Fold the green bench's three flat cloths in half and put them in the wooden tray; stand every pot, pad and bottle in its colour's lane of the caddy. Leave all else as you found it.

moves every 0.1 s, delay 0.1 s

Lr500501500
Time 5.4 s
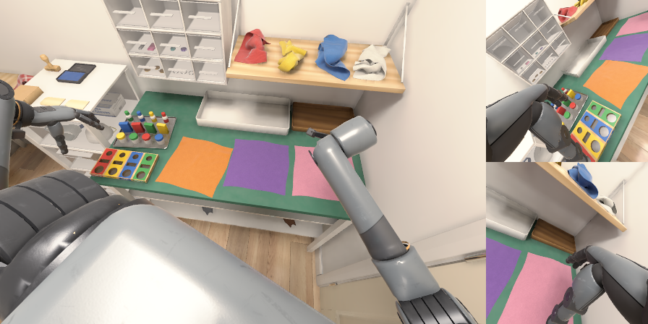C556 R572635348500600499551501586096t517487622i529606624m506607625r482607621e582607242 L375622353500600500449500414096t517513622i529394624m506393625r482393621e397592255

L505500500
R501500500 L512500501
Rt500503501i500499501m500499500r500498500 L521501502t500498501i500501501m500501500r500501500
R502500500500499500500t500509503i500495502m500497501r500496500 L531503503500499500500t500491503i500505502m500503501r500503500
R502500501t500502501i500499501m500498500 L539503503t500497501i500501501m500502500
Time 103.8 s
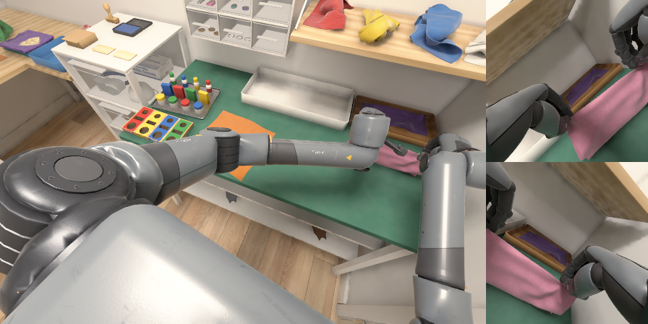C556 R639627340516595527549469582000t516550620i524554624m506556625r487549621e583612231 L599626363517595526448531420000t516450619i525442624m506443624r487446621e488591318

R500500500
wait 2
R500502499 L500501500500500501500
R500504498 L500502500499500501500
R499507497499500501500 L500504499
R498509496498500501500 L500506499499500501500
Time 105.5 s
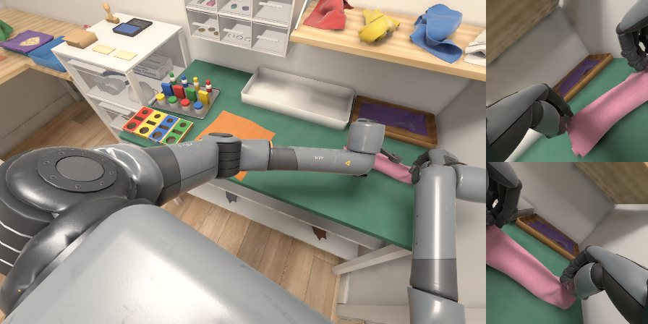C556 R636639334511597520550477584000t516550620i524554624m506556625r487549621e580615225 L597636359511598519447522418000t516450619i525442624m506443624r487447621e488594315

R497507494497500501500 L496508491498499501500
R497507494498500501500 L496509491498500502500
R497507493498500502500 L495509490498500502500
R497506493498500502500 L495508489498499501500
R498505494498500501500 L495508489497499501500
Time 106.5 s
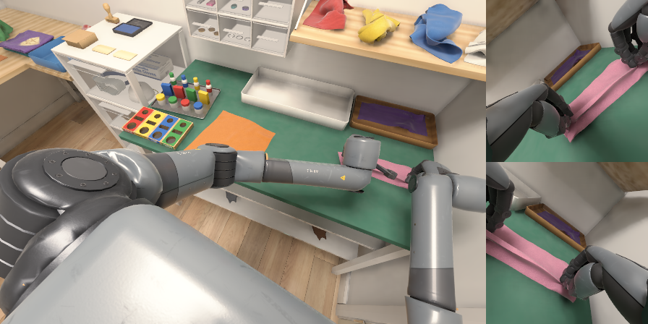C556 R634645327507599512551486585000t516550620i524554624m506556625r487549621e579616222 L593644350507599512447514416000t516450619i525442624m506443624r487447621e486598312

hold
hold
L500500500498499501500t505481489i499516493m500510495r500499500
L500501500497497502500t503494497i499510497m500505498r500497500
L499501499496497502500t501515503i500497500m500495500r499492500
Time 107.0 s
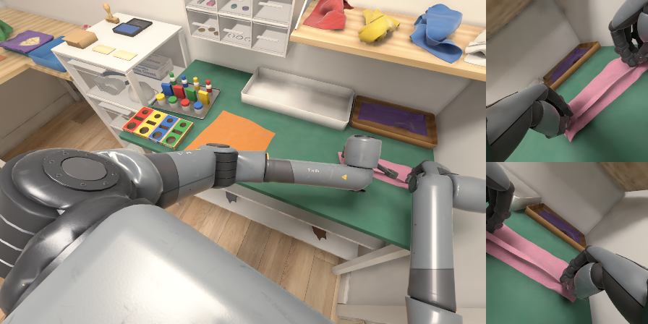C556 R634645327507599512551486585000t516550620i524554624m506556625r487549621e579616222 L593644349505599509449511415000t516450619i525442624m506443624r487446621e487598312

L499500498496498502500t501527504i501488501m500487500r499488500
L499500499497498502500t501536503i502480500m500484499r499485500
L500501499497498502500t500523501i501484500m500485500
Lt500510500i501493500m500492500r499489500
Lt500500501
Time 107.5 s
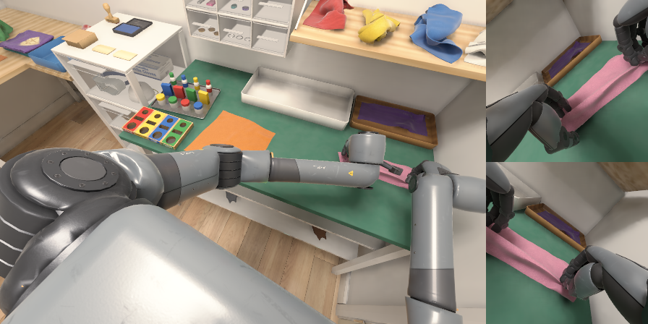C556 R634645327507599512551486585000t516550620i524554624m506556625r487549621e579616222 L592644349502600503451504413044t517484623i526423624m506424624r485428621e489597311

Li500501500
R499500500 Lt500499500
hold
hold
hold
hold
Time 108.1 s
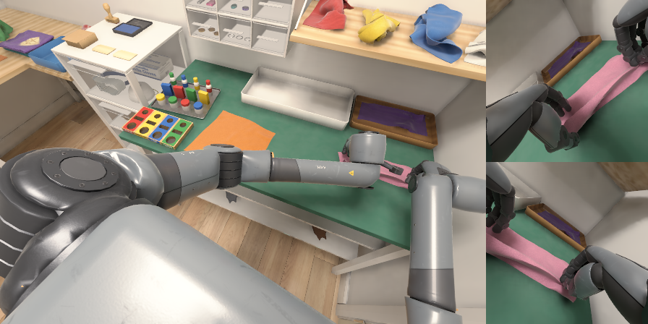C556 R634645327507599512551486585000t516550620i524554624m506556625r487549621e579616222 L592644349502600504451504413043t517483623i526424624m506424624r485424621e489597311

L499500500501500499500e498499503
L499500500503500498500
L500500499506500497500t500495500i500502500m500501500
L500500498507499496500t500499500i500501500
L500500498508499495500t500497500i500502500
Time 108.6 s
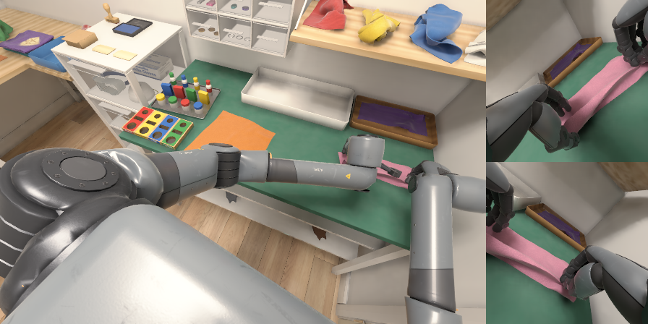C556 R634645327507599512551486585000t516550620i524554624m506556625r487549621e579616222 L592644349506599510452511413040t517481623i526425624m506424624r485424621e487598311

L499500499509500495500t500502500i500499500
R500500500 L499501499510500495500i500499500
L500501499510500494500t500501500r500501500
L500501498509500495500
L500500499508500496500i500501500
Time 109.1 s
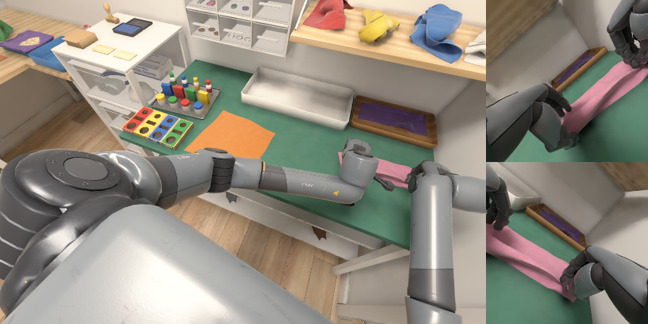C556 R634645327507599512551486585000t516550620i524554624m506556625r487549621e579616222 L593644348515595527454531417041t517482623i526424624m506425624r485424621e483601310

L499500499506500497500
L499501499504500497500
hold
L500500500501500500500
hold
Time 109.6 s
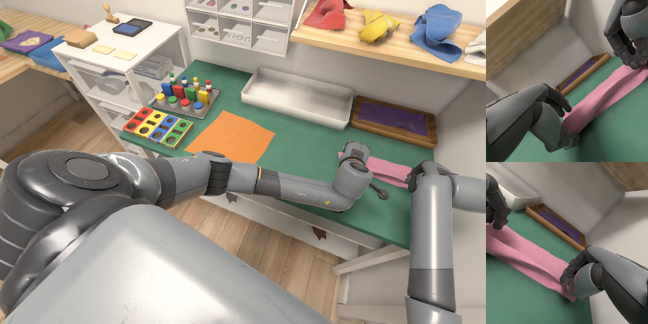C556 R634645327507599512551486585000t516550620i524554624m506556625r487549621e579616222 L593644348519592535456540420040t517482623i526425624m506425624r485425621e482602310

hold
hold
L500501500t500498500i500502500m500502500r500503500
L500501501t500496500m500501500r500505500
L500502501t501484497i499508499m500504499r500505500
Lt500497500i500503500m500504500
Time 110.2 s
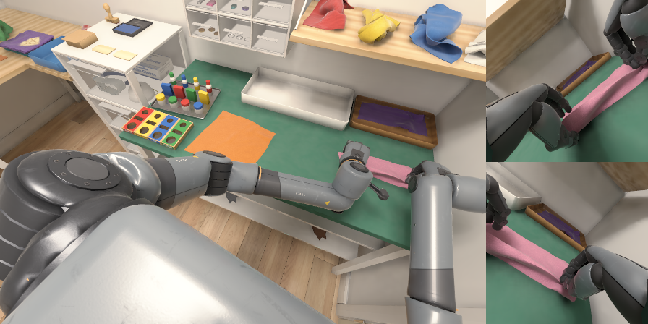C556 R634645327507599512551486585000t516550620i524554624m506556625r487549621e579616222 L593645349519591536456540420032t517476623i526429624m506426624r485429621e482602309

L500501500t500498501i500503501r500504500
L500501500t499501502i500503501m500503501r500505500
L500502500t500498500i500504500m500504500r500505500
Lt500495500i499506500m500506501r500505500
L500501500t500495500i499506500m500505500r500505500
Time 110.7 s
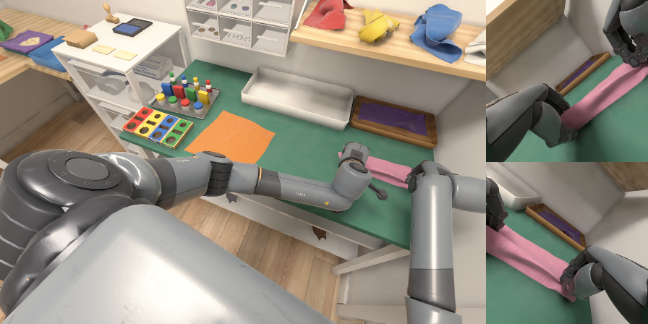C556 R634645327507599512551486585000t516550620i524554624m506556625r487549621e579616222 L593646349519591536456540420022t517472624i525435625m506433625r486436621e482602309

L500501500t500496500i499506500m500505500r500505500
L500502500t500495500i500505500m500506500r500505500
Lt500495500i499506500r500505500
L500501500t500495500i499506500m500505500r500505500
L500501501t500495500i499507500m500506500r500505500
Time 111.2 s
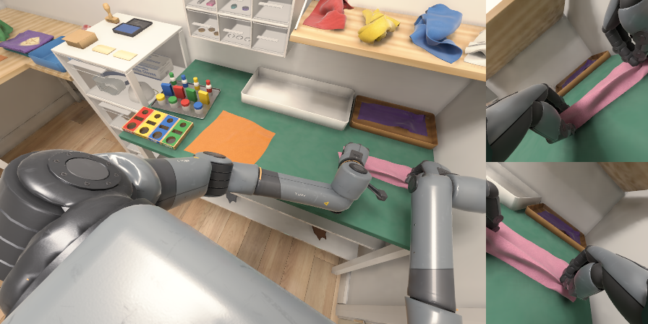C556 R634645327507599512551486585000t516550620i524554624m506556625r487549621e579616222 L593646349519591536456540420006t517465624i524444625m506441625r487443621e482602309

Lt500495500i499507500m500506500r500505500
L500500500500500499500t500495500i499507499m500506500r500505500
Lt500494499m500506499r500505500
Lt500494499m500506499r500505500
Lt502486495i499510497m500504498
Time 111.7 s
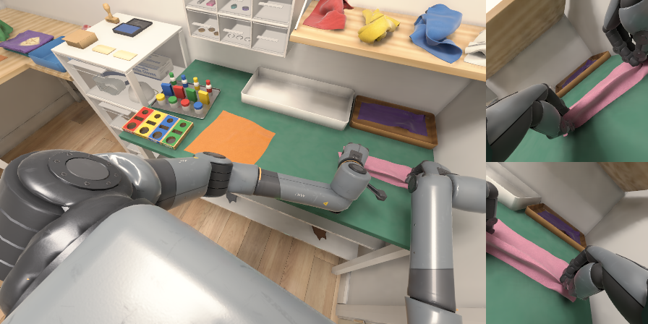C556 R634645327507599512551486585000t516550620i524554624m506556625r487549621e579616222 L593646349520591535456541420000t516462625i524448625m506448625r487451621e482602309

Lt504472488i499518493m500507496
Lt506461479i498525488m500511493
Lt506461479
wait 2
R501498502 L500497501500501500500
R502495504501500499500 L501493502
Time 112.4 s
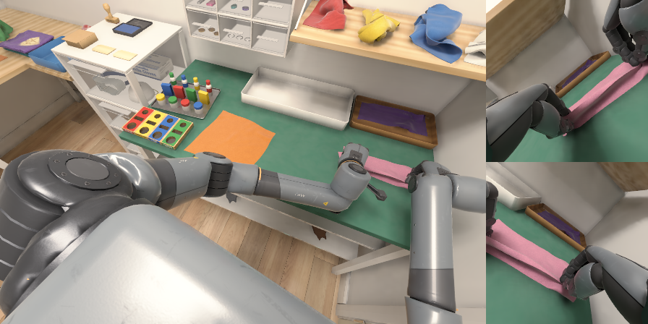C556 R634645327507599512551486585000t516550620i524554624m506556625r487549621e579616223 L593646349520591535456541420000t515460624i524449625m506449625r487453621e482602309

R503491506503501498500 L501489504500501500500e499494507
R503488508504501498500 L501485504501502500500
R503485509505501497500 L501482504501503500500
R503484509505501497500 L501480504501503500500
R502483507505501497500 L500479504502503499500
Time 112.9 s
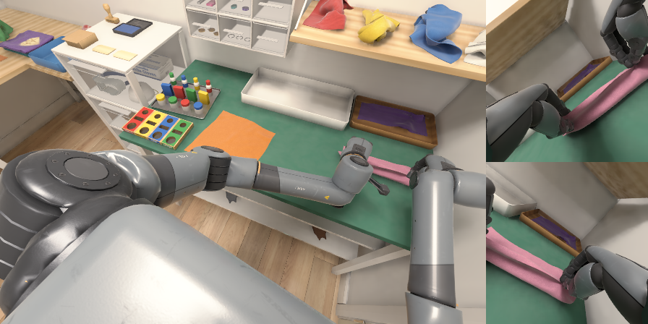C556 R635639332511598519551478583000t516550620i524554624m506556625r487549621e579615225 L594639351521591535453541422000t515460624i524449625m506449625r487453621e481600313

R501482505506500496500 L500479503502502499500
R500482502506500496500 L499480501501502499500
R499483500506501496500 L497481500502503499500
R497482499507501495500e497504493 L496481500503503498500e491496509
R496482499507501495500e502503489 L495480501503502498500
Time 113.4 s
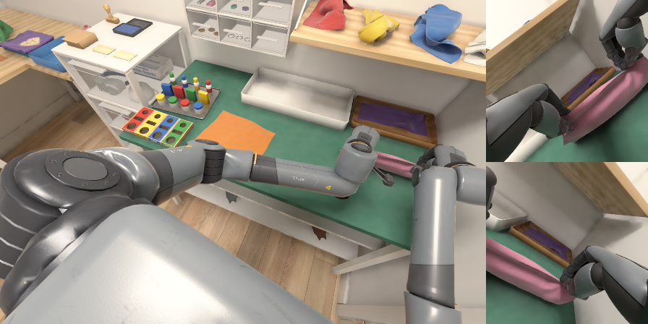C556 R636629334518594529550465579000t516550620i524554624m506556625r487549621e578616223 L593628352525589538450545426000t515460624i524449625m506449625r487453621e477598317

R495481500507501496500e500502491 L494480500503503498500
R494481500507501495500e494503494 L494480499503503497500
R494482499507501495500 L493482499503502497500
R494484499507501496500 L492484499503502498500
R495487499505501497500e496502495 L494488499503502498500
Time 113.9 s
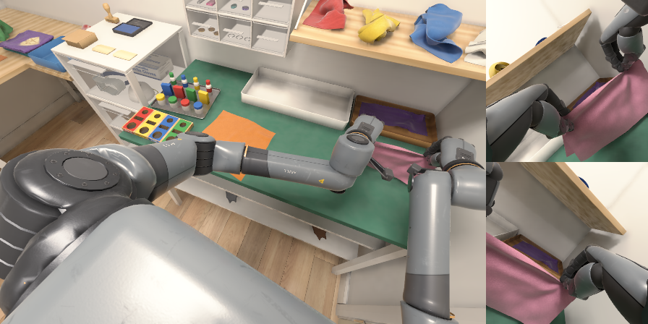C556 R633619334527587541548451573000t516550620i524554624m506556625r487549621e575618219 L590617351531586542449552431000t515460624i524449625m506449625r487453621e472596320

R497492499503501497500e501500494 L496493499
R499497499502500499500 L498497499
hold
R501500500500500500500
hold
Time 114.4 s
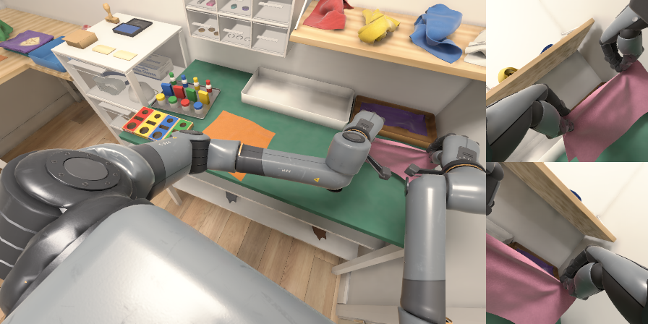C556 R631616334529584545547446570000t516550620i524554624m506556625r487549621e575618217 L589614351532584543449554433000t515460624i524449625m506449625r487453621e470596320

hold
hold
hold
hold
hold
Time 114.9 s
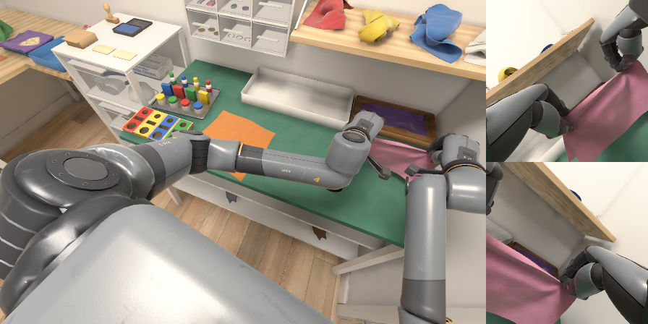C556 R631615334530584545547446570000t516550620i524554624m506556625r487549621e575618217 L589614351532584543449554433000t515460624i524449625m506449625r487453621e470596320

hold
hold
hold
hold
R501503500 L500502501
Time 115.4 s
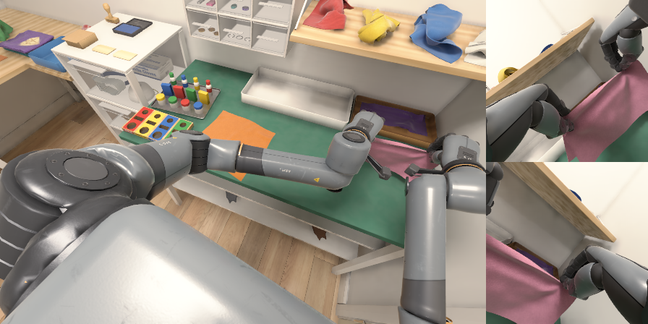C556 R631615334530584545547446570000t516550620i524554624m506556625r487549621e575618217 L589614351532584543449554433000t515460624i524449625m506449625r487453621e470596320

R501506501 L500505501
R502509502499501501500 L501509501500501500500
R503512502498501501500 L502511502499501500500
R503514503 L502513503499501501500
R503515503498501501500 L503514502499501501500
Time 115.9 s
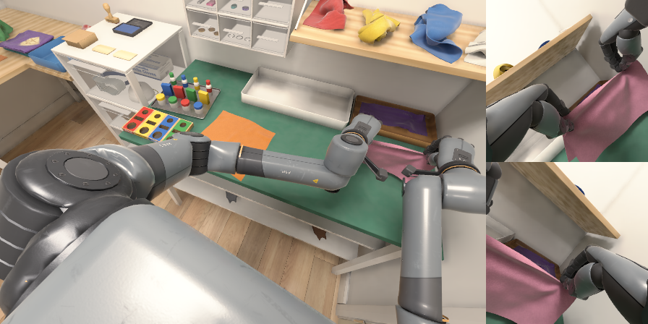C556 R632621335529585544547448571000t516550620i524554624m506556625r487549621e575618218 L590619352532585542448553433000t515460624i524449625m506449625r487453621e471597319

R503514502e502499501 L503514502498501501500
R502513502e505499499 L502512502
R502510501499500500500 L501509501
R502506501 L501507500
R501503500499501501500
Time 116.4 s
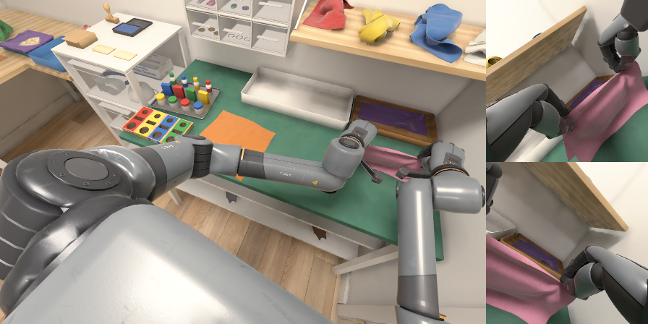C556 R633627336529586542548449571000t516550620i524554624m506556625r487549621e576618219 L591625353532586540447551433000t515460624i524449625m506449625r487453621e472598318

R500501500
R500500500500500500500
L500500500499500501500
hold
hold
